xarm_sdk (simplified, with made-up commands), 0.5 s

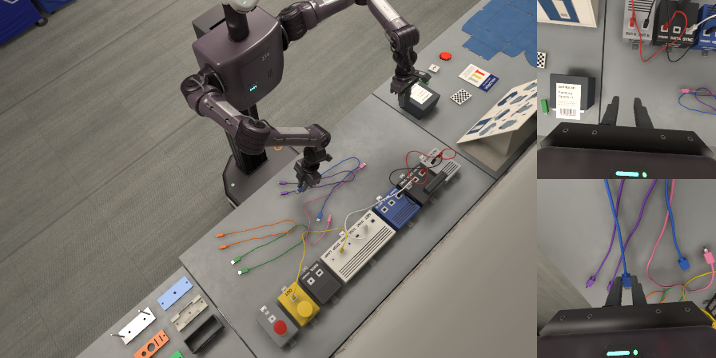R 444 -93 59, -2 -31 -95, 99 -11 1, 15. L 515 412 212, 25 0 -97, 0 -100 0, 26. Base. Camera 946 -539 1438, -40 24 -88, 67 74 -10
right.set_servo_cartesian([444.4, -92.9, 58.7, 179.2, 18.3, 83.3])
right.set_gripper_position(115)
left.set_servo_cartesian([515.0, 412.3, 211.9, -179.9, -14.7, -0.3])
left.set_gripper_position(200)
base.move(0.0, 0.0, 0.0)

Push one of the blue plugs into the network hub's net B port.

right.set_servo_cartesian([466.5, -57.7, 193.0, 177.9, -6.3, 72.1])
right.set_gripper_position(0)
left.set_servo_cartesian([514.7, 412.1, 212.2, -179.9, -14.7, -0.3])
base.move(0.0, -0.1, 0.0)
